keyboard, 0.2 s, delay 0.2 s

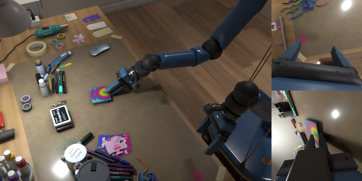R -128 921 915, -81 56 -20, 54 83 13, 16. L 228 844 594, -47 86 -18, -10 15 98, 94. Camera 944, -1 71 71, 100 1 0

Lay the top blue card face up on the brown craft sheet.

R> f1 x16
